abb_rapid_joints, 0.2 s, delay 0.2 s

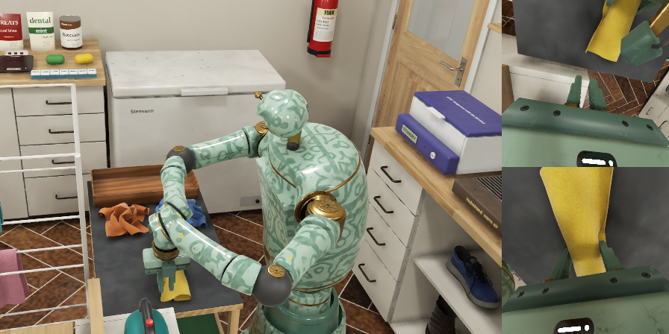R joints 97 -4 -87 80 119 -112 29, 475 90 16, 0 0 -100, 100 1 0, 50. L joints 106 50 -83 101 136 -117 1, 524 242 101, -2 -9 -100, -100 0 2, 15. Torso joints 218. Base. Camera 712 1371 1132, -28 -82 -50, -96 28 8
T_ROB_R: MoveAbsJ [96.7,-3.7,-87.3,79.9,119.0,-112.2,29.4], vmax, fine, tool0;
T_ROB_R: g_MoveTo 50.0;
T_ROB_L: MoveAbsJ [105.5,50.4,-82.7,101.3,135.7,-116.6,0.7], vmax, fine, tool0;
T_ROB_L: g_MoveTo 15.1;
Set_torso [217.9];
Set_base [0.0,0.0,0.0];

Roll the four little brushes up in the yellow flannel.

T_ROB_R: MoveAbsJ [96.6,-3.8,-87.3,79.7,119.0,-112.2,29.2], vmax, fine, tool0;
T_ROB_R: g_MoveTo 40.1;
Set_base [-0.1,0.0,0.0];
